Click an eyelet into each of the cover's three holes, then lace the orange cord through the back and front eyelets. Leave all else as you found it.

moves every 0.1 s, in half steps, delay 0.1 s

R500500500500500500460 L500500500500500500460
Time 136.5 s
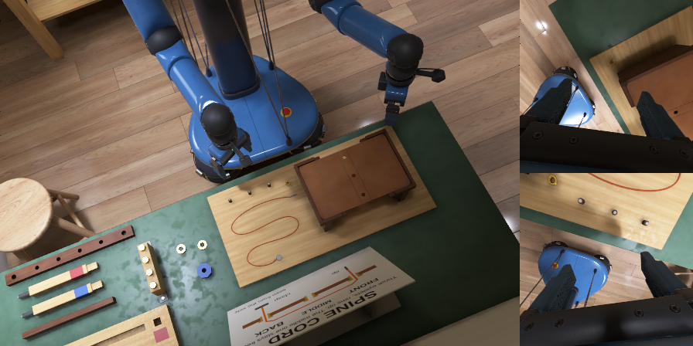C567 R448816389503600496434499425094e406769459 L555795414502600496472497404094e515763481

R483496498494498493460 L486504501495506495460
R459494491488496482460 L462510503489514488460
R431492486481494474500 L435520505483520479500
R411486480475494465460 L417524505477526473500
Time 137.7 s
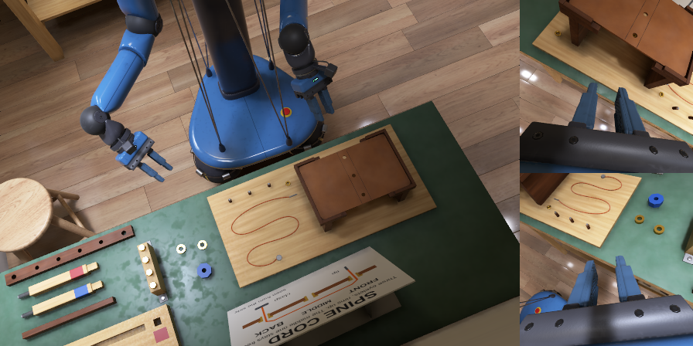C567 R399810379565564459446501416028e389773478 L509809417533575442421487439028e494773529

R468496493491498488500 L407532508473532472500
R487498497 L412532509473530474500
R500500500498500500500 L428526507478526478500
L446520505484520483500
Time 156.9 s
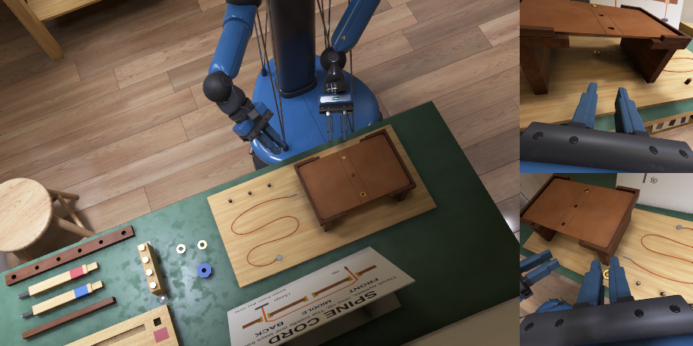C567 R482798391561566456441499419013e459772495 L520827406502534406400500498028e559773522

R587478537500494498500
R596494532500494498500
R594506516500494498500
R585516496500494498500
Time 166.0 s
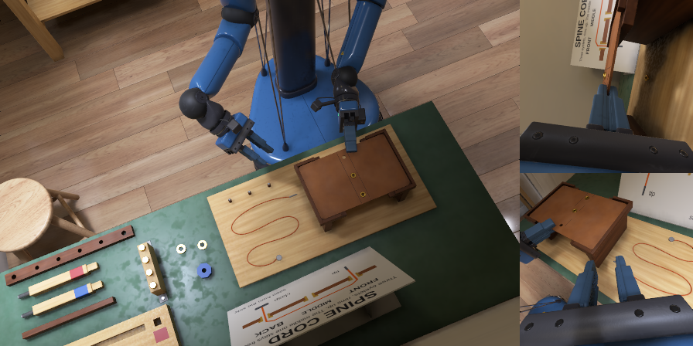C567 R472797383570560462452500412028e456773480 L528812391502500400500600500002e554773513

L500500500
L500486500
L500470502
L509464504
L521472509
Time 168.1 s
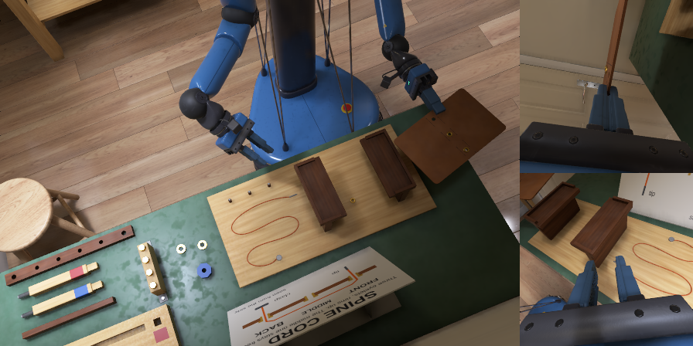C567 R472797383570560462452500412028e456773480 L588806414542501409499600501002e555771539

L500500500
L500500500498500499500
hold
hold
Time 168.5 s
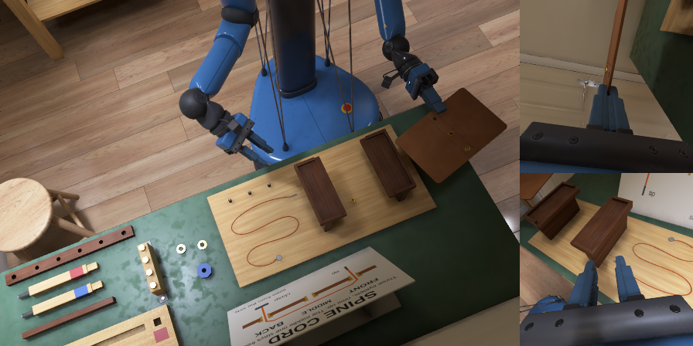C567 R472797383570560462452500412028e456773480 L588806414542500409500600500002e555771539

R527504492
R554508485
R572510481
R577510479498498499500 L500498500
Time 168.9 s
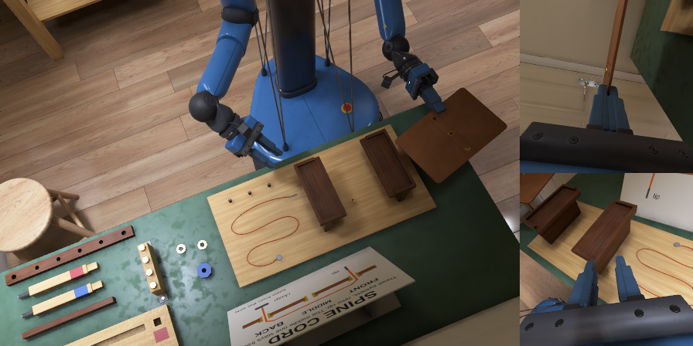C567 R480798381570560462452500412028e457773480 L588806414542500409500600500002e555771539

R560508484496482493500
R537504491494472485500
R527500493480490470500
R525500494467516458500
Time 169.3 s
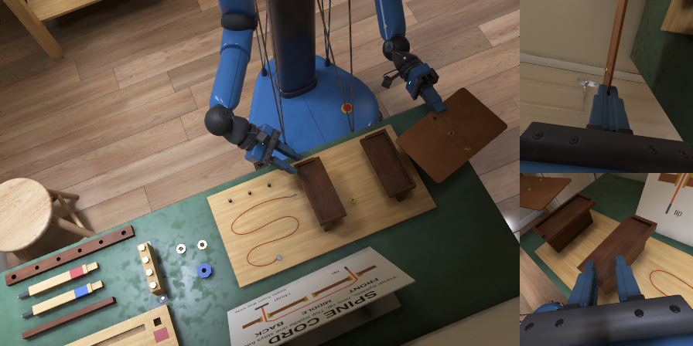C567 R492800377579552469463500407028e456773475 L588806414542500409500600500002e555771539

R530502495463538455500
R535500494464550459500
R535504494474552469500
R535506492483548479500
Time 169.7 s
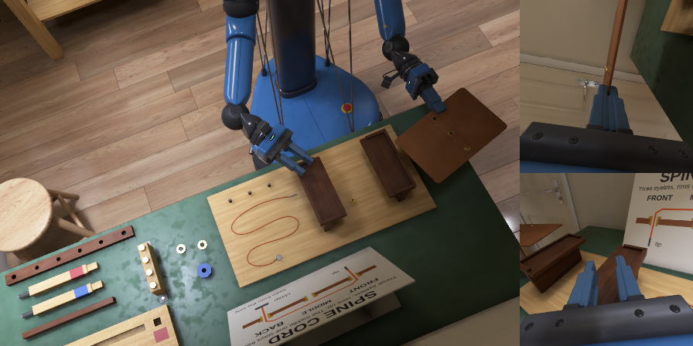C567 R499800376576516437437492422028e457773488 L588806414542500409500600500002e555771539

R536508487493546489500
R541510484507548496500
R546510485519546502500
R548510486526544506500
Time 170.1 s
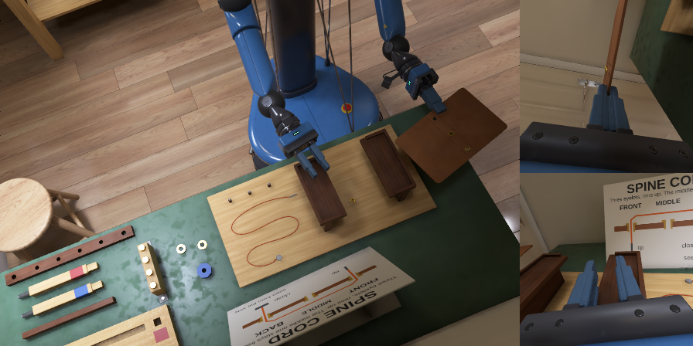C567 R508802372550511414414496449028e452772495 L588806414542500409500600500002e555771539

R544508485529540508500
R542512486537532510500
R538514485544528510500
R532516488546520510500
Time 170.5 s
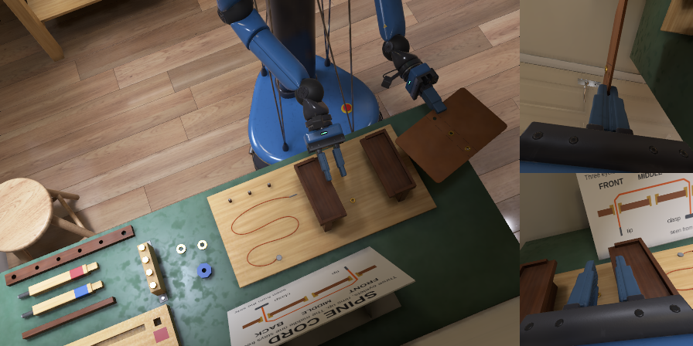C567 R518804369524535410403499474028e453773486 L588806414542500409500600500002e555771539

R528518489543512508500
R534528488528504506500
R538540487513498503500
R526556490
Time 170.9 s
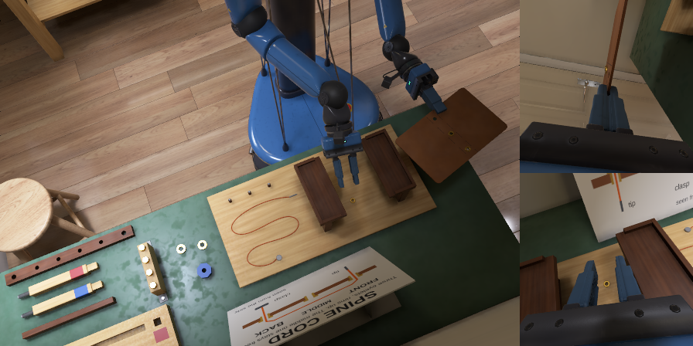C567 R525810366515558420402500481028e463773474 L588806414542500409500600500002e555771539

R512566491
R505562495
R501546496
R498524499
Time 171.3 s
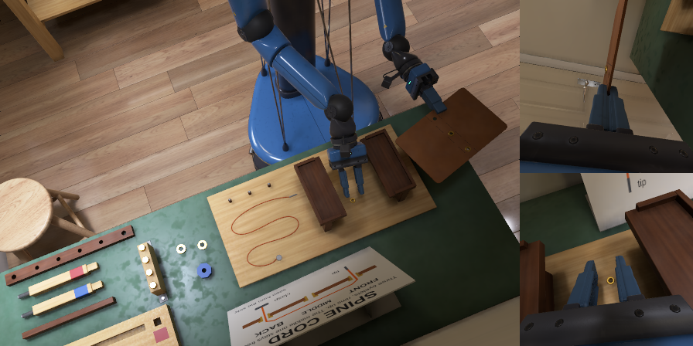C567 R528823364515559421402499481028e467772469 L588806414542500409500600500002e555771539

R498506500
R500500502
hold
hold
R501498498
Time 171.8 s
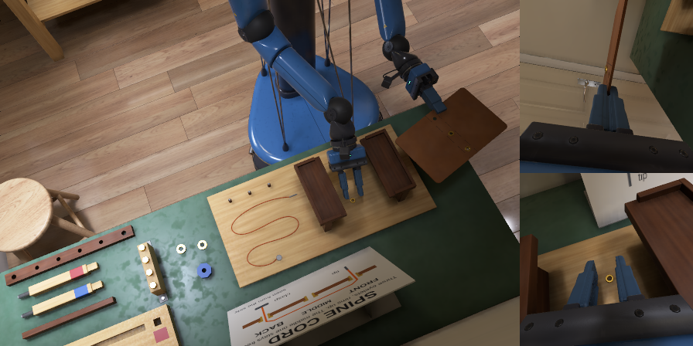C567 R528825364515559421402500481028e467772469 L588806414542500409500600500002e555771539

R503498495
R503500497
hold
hold
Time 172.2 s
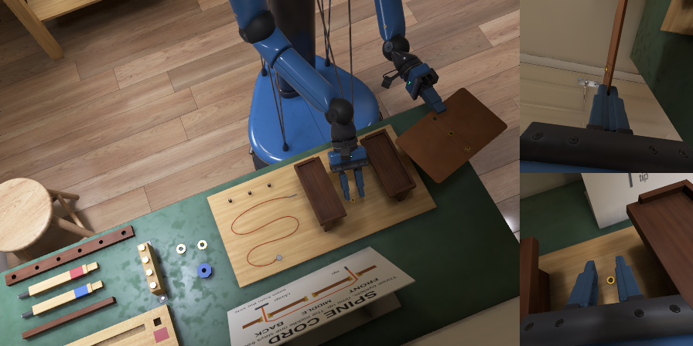C567 R529825363515559421402500481028e468772468 L588806414542500409500600500002e555771539

hold
R500518498500496498500
R500536498500494498500
R500538498500496500500
R501530498
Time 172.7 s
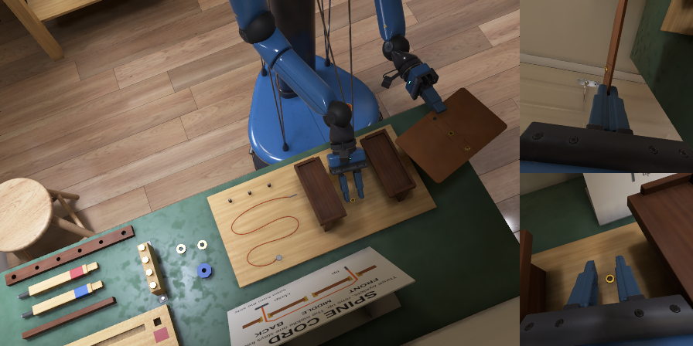C567 R529829363518559421402500478028e468771467 L588806414542500409500600500002e555771539

R501518498500498500500
R500508500
hold
hold
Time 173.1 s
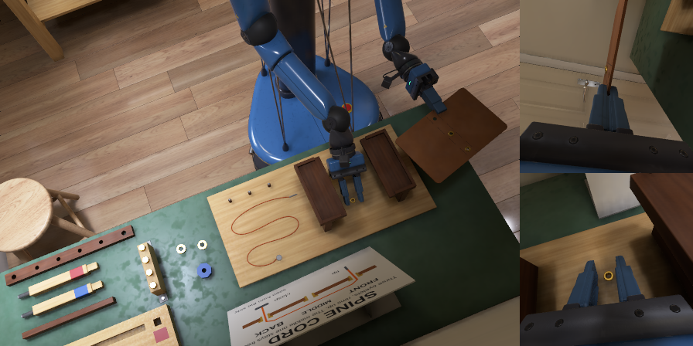C567 R529834363519559421403500477028e469771466 L588806414542500409500600500002e555771539

hold
R500500500500500500472
hold
R500500500
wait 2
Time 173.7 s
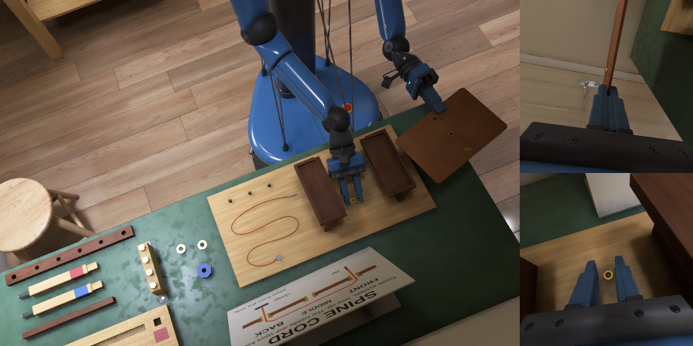C567 R529834363519559421403500477018e469771466 L588806414542500409500600500002e555771539

hold
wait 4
R498490507
R494474518
R494462526
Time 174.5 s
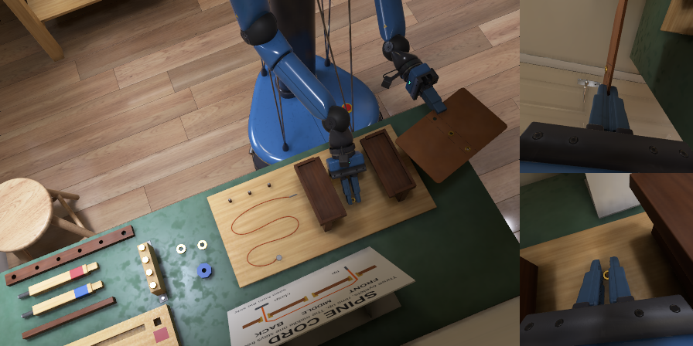C567 R529833363519559421403500477013e469771467 L588806414542500409500600500002e555771539

R493462530
R493460532
R491458533
R490454535
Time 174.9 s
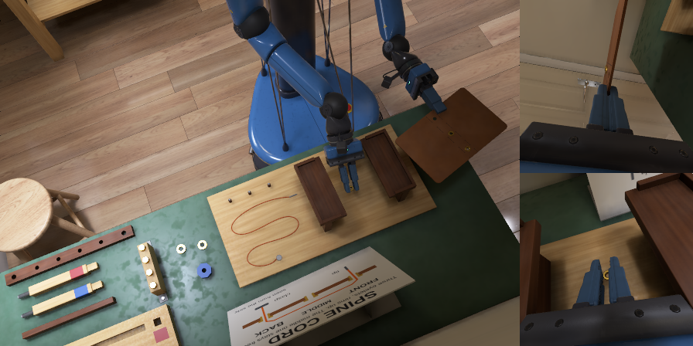C567 R527825370519559421403500477013e464773473 L588806414542500409500600500002e555771539

R485448541
R476444539
R463444534
R447450519500506500500
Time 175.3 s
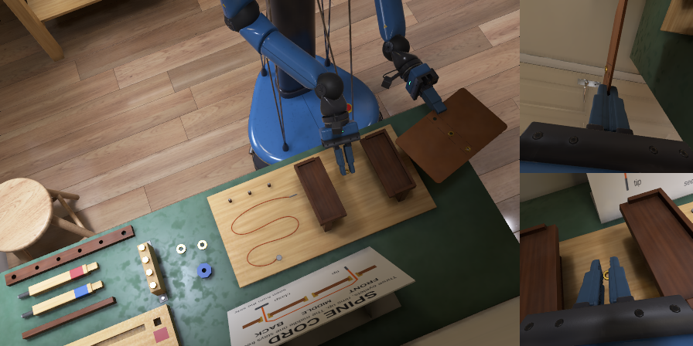C567 R524813378519559421403500477013e457773481 L588806414542500409500600500002e555771539

R430462498500518500500
R417476481500526500500
R410486468500528500500
R405490463500530502500
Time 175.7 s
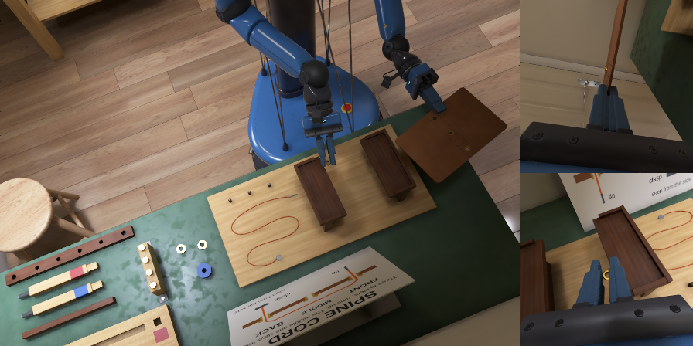C567 R509805379510559420401501488013e452773487 L588806414542500409500600500002e555771539

R404490461499532502500
R408492460498530500500
R413494463500528500500
R427494470500524500500
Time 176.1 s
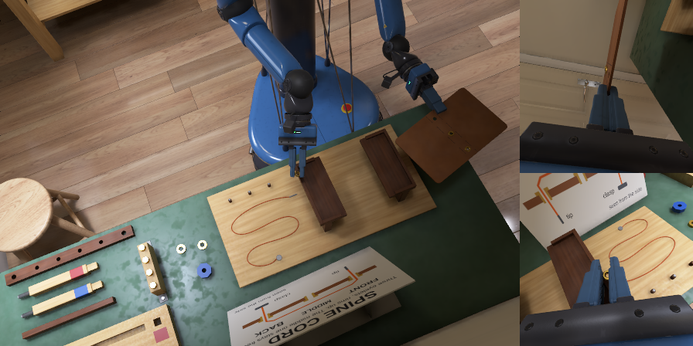C567 R489803371493559419400501510013e453773487 L588806414542500409500600500002e555771539

R445494476499518502500
R466496486499512502500
R486498495500506500500
hold
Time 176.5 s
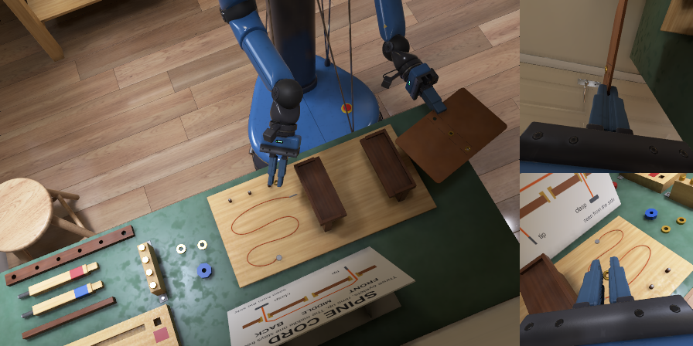C567 R476802366481559421403500523013e455773485 L588806414542500409500600500002e555771539

R500500500
hold
L486498495500504500500
L464498486500510500500
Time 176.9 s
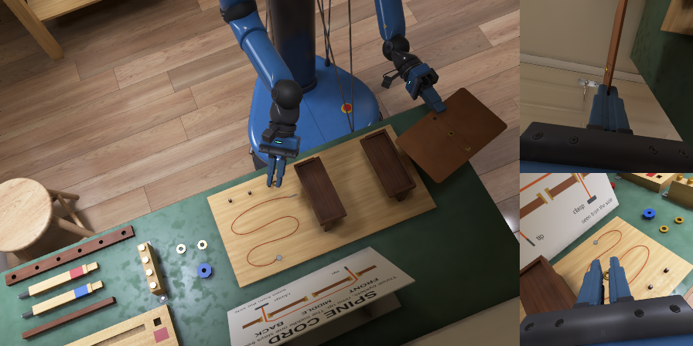C567 R476802366481559421403500524013e455773485 L588806414542500409500600500002e555771539

L441500477500516500500
L425500471498520500500
L418500466498522500500
L415500465500524498500
